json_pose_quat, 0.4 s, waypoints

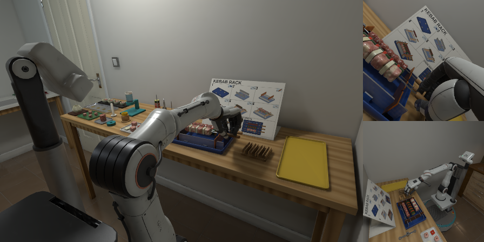R 604 5 90, 31 -17 -94, 95 6 31, 8, tips 24 57 174, 32 87 180, 6 87 181, -16 67 164, -29 59 138. Base. Camera -237 -270 529, 79 49 -38, 50 -86 -7
{"arm": {"position": [0.604, 0.005, 0.090], "rotation": [0.173, 0.684, 0.707, 0.049], "gripper": 0.008, "thumb": [0.024, 0.057, 0.174], "index": [0.032, 0.087, 0.180], "middle": [0.006, 0.087, 0.181], "ring": [-0.016, 0.067, 0.164], "little": [-0.029, 0.059, 0.138]}, "base": [0.000, 0.000, 0.000]}

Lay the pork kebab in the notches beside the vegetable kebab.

{"arm": {"position": [0.603, 0.005, 0.082], "rotation": [0.170, 0.684, 0.707, 0.051], "gripper": 0.000, "thumb": [0.028, 0.088, 0.159], "index": [0.030, 0.067, 0.174], "middle": [0.005, 0.073, 0.175], "ring": [-0.018, 0.072, 0.168], "little": [-0.030, 0.059, 0.138]}}
